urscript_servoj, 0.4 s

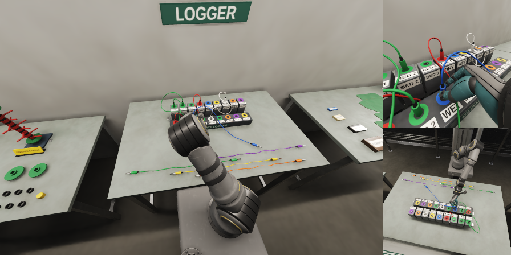R joints -46 42 -43 115 6 -18 88, 597 39 934, 59 40 -70, 56 -83 0, 1, tips 12 30 105, 14 50 106, 5 38 53. Torso joints 578. Base. Camera 15 147 1546, 63 -10 -77, -16 -99 0
servoj([-0.7984, 0.7318, -0.7549, 2.0150, 0.1067, -0.3199, 1.5417])
rq_move(252)
set_thumb([0.012, 0.030, 0.105])
set_index([0.014, 0.050, 0.106])
set_middle([0.005, 0.038, 0.053])
set_torso([0.578])
set_base([0.000, 0.000, 0.0000])

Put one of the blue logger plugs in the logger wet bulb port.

servoj([-0.7837, 0.8081, -0.7293, 1.9965, 0.1213, -0.3600, 1.5735])
rq_move(255)
set_thumb([0.019, 0.068, 0.081])
set_index([0.022, 0.012, 0.080])
set_middle([0.005, 0.037, 0.053])
set_base([0.000, 0.000, -0.0001])
